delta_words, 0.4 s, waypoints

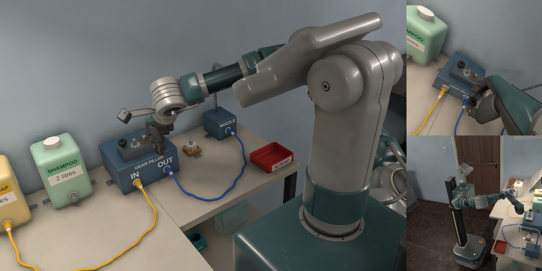R -159 541 799, 0 100 1, -42 -1 91, 18, tips 15 31 124, 24 63 125, 6 64 125, -10 43 56, -22 42 51. Base. Camera 1491, -4 54 84, 100 7 0

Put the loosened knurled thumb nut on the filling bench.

R right 12 down 84 near 39 ccw 10 close 15t501517495i498491498m500491497r500500500l500500500 B500500500
